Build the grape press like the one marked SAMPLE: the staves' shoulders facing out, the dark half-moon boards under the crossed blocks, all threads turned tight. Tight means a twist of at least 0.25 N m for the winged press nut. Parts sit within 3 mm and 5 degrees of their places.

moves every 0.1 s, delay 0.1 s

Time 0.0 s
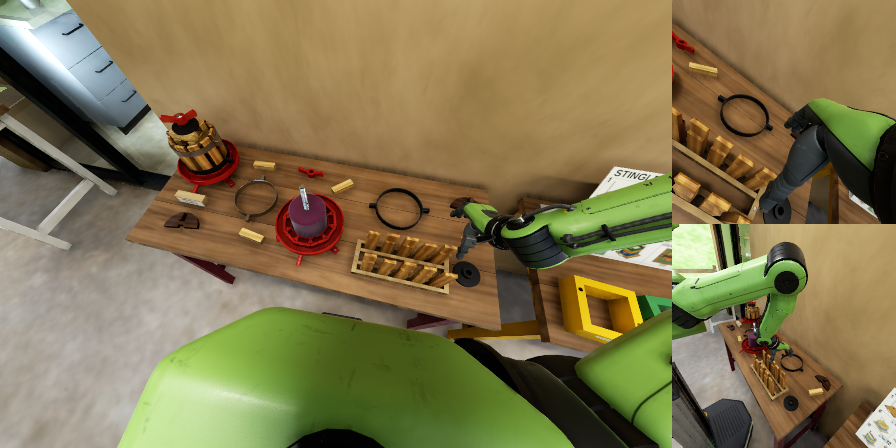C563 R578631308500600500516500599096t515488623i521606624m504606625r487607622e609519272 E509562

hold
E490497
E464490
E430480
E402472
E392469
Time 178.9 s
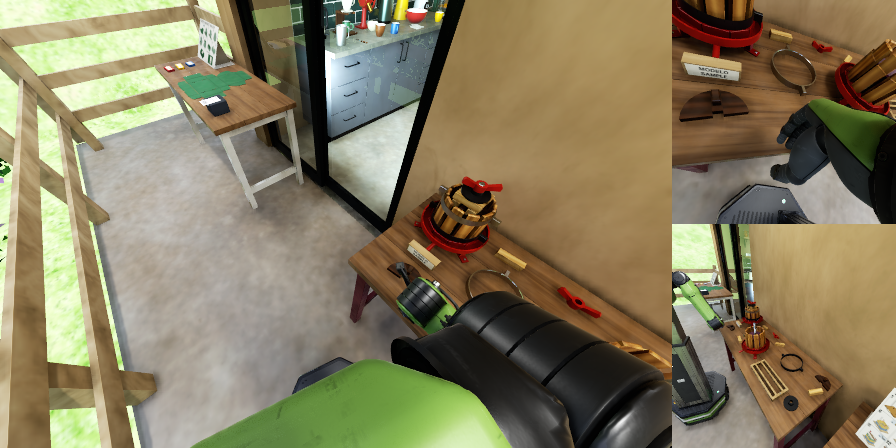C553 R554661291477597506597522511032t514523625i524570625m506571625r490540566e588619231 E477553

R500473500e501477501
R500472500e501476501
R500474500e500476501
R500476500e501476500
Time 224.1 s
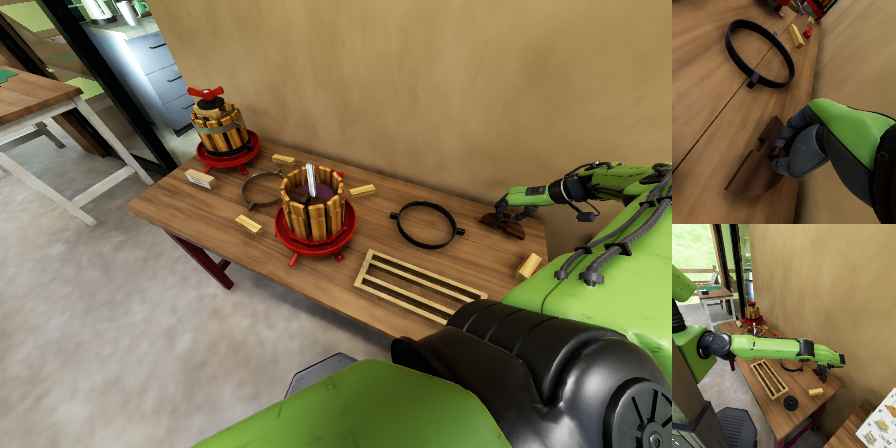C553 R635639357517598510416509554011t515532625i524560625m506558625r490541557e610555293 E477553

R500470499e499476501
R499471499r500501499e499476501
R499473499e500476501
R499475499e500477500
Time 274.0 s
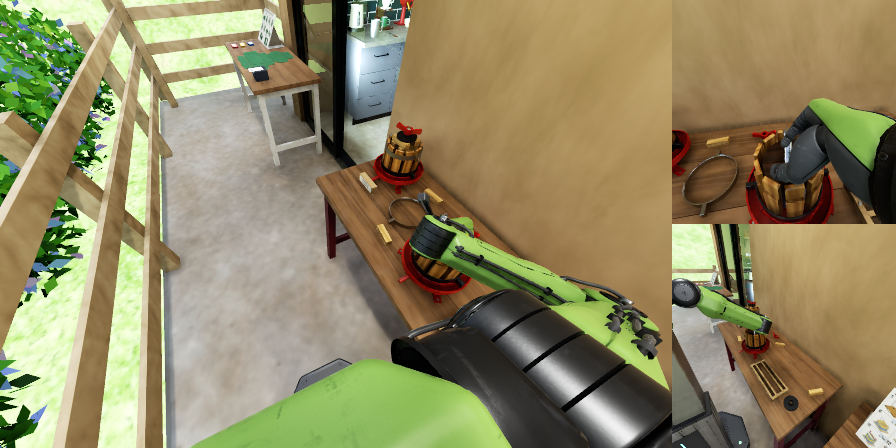C553 R575628340505580559600492502017t515524624i515569626m507544574r490541566e605600272 E477553

B567500486
B564500488
B557500490
B548500490
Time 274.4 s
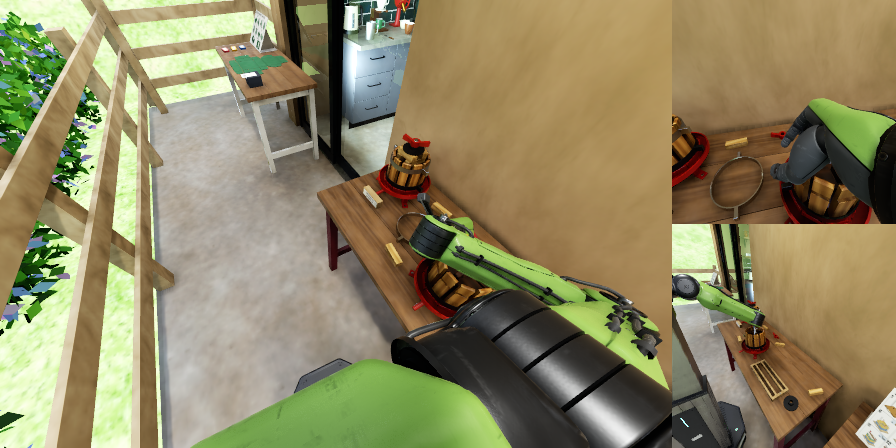C553 R575629340505581559600492502017t515524624i515569626m507544574r490541566e606599270 E477553

B537501492
B525501495
B513501496
hold
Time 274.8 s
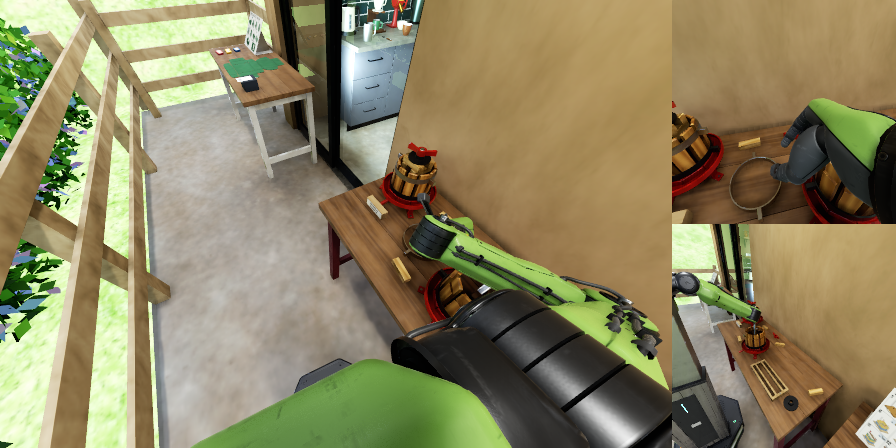C553 R575629340505581559600492502017t515524624i515569626m507544574r490541566e607599268 E477553

hold
hold
hold
hold
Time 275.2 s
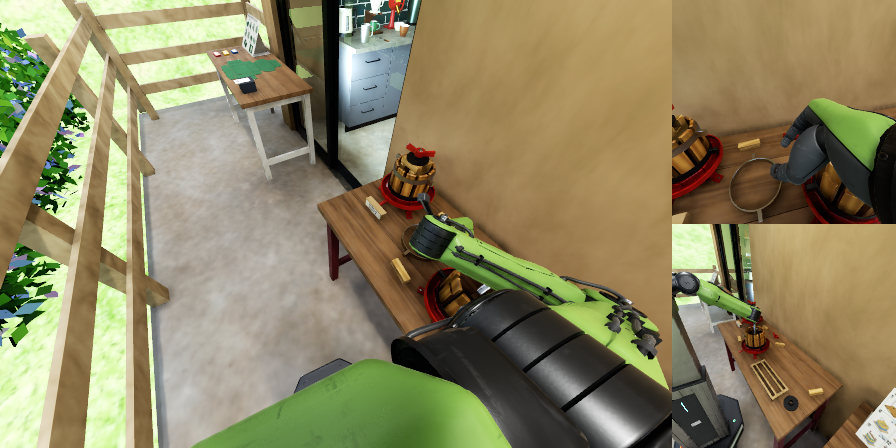C553 R575629340505580559600493502017t515524624i515569626m507544574r490541566e606600270 E477553

R505503506500504500500 B500500500
R513506511500508500500
R519511517500512501500
R523514522500515501500
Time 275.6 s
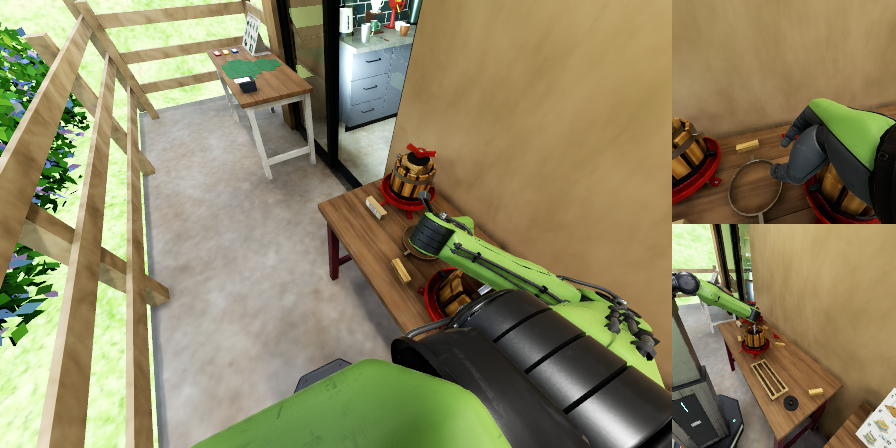C553 R579630343509581559600493495017t515524624i515569626m507544574r490541566e604602271 E477553

R526516524500517502500
R526517522499518502500
R525519519498519503500
R523521517497518504500
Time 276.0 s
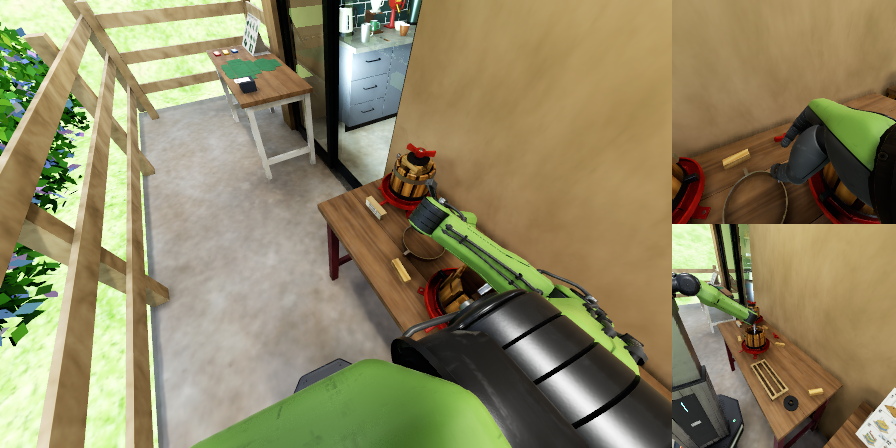C553 R589637352520582554596495471017t515524624i515569626m507544574r490541566e597609276 E477553

R520522515497518504500
R516523513496517505500
R512525511495517506500
R508526509494516506500
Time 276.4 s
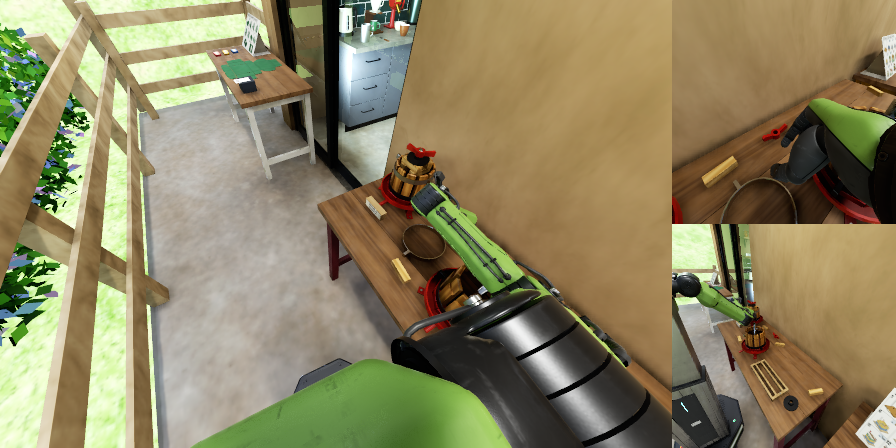C553 R597647358527586543585500448017t515524624i515569626m507544574r490541566e588613284 E477553

R503527507494516507500
R498527506493515508500
R492527504492514508500
R487527503491513509500
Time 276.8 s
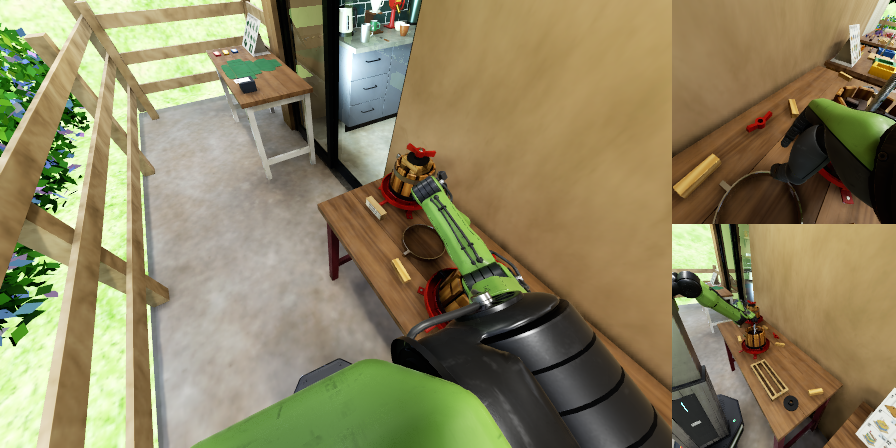C553 R598659361525592528572502430017t515524624i515569626m507544574r490541566e577615294 E477553

R480526501490513509500
R474525500489512510500
R467522499488510510500
R462519498488509510500
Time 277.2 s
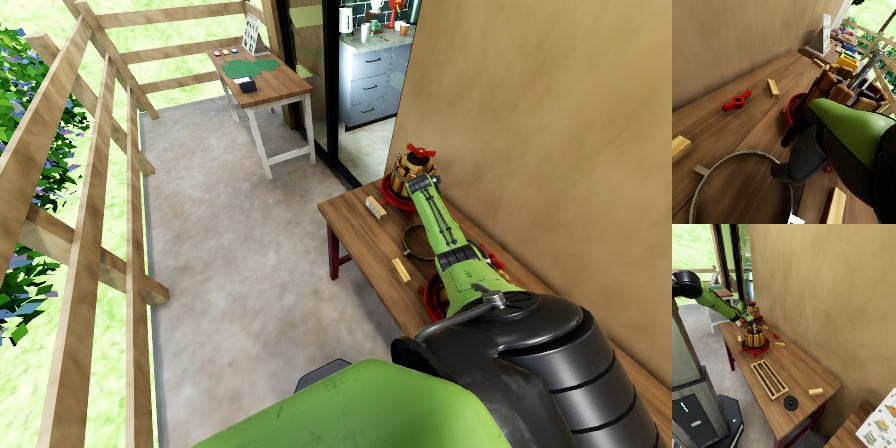C553 R589670360516598510558499418017t515524624i515569626m507544574r490541566e563613305 E477553

R460514496488507510500
R461510495489506509500
R468505495491504507500
R476503496494502505500
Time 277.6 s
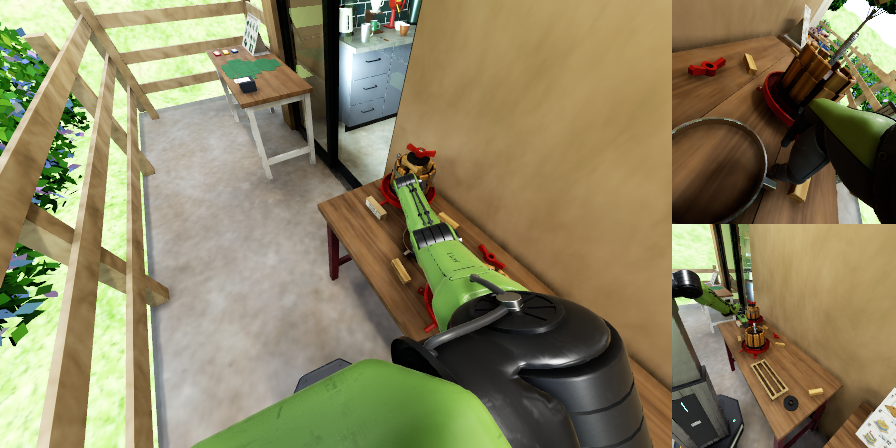C553 R573675358503600493550492414017t515524624i515569626m507544574r490541566e551606315 E477553

R487501498497501503500
R496500499
hold
R501500499500500500500
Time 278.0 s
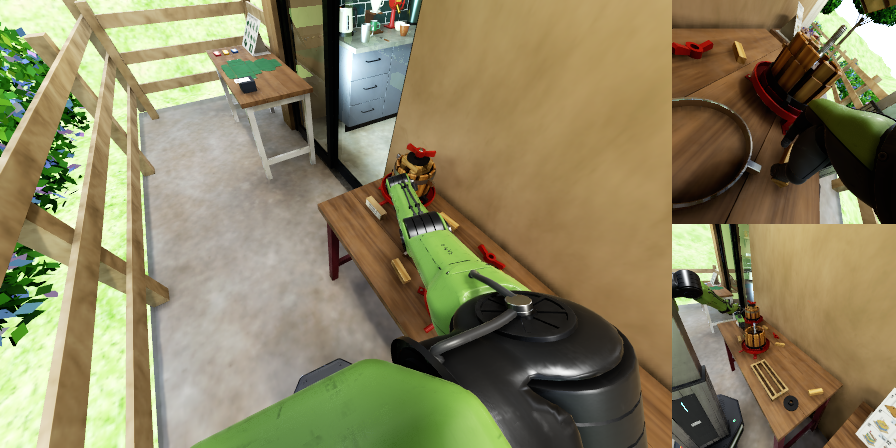C553 R568676357500599489549490414017t515524624i515569626m507544574r490541566e549605317 E477553

R500501500
R500505500e500505500
R500512500e500513500
R500519500e500520500
